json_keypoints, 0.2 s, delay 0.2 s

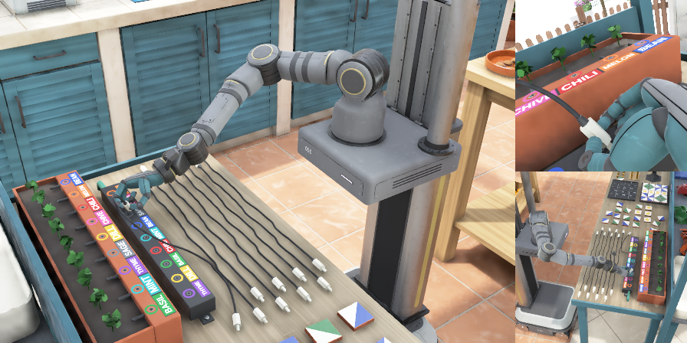R 659 -80 49, 63 62 -47, 69 -72 -3, 3, tips 15 26 90, 16 45 92, 6 38 53. Base. Camera 954 983 841, -44 -72 -54, -85 52 0
{"arm": {"points": [583.1, -154.0, 105.7, 650.8, -71.6, 49.6, 666.5, -88.0, 48.9], "thumb": [15.0, 26.3, 90.0], "index": [15.7, 45.3, 91.7], "middle": [5.6, 37.9, 52.8]}, "base": [0.0, 0.0, 0.000]}

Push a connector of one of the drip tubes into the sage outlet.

{"arm": {"points": [585.3, -152.2, 105.4, 653.9, -70.6, 49.3, 667.7, -85.1, 48.7], "thumb": [16.0, 40.2, 83.0], "index": [19.7, 29.2, 79.7], "middle": [5.6, 37.5, 53.5]}}
